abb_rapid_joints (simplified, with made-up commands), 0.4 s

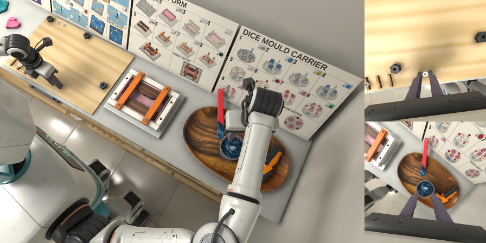R joints 129 47 -126 77 -64 91 -17, 514 -363 212, 0 0 -100, 63 -78 0, 45. L joints 111 94 -121 136 82 -84 53, 283 364 21, 0 0 -100, 18 -98 0, 23. Torso joints 381. Base. Camera 238 -361 962, 25 21 -94, 64 -77 0
T_ROB_R: MoveAbsJ [129.0,47.2,-125.7,77.2,-64.5,91.2,-16.8], v10, fine, tool0;
T_ROB_R: g_MoveTo 44.8;
T_ROB_L: MoveAbsJ [110.6,93.7,-120.9,135.8,81.6,-83.8,53.4], v10, fine, tool0;
T_ROB_L: g_MoveTo 22.9;
Set_torso [381.2];
Set_base [0.0,0.0,0.0];

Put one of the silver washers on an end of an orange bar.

T_ROB_R: MoveAbsJ [128.9,47.2,-125.7,77.1,-64.5,91.2,-16.8], v10, fine, tool0;
T_ROB_L: MoveAbsJ [110.5,93.7,-121.0,135.8,81.4,-83.6,53.3], v10, fine, tool0;
T_ROB_L: g_MoveTo 8.1;
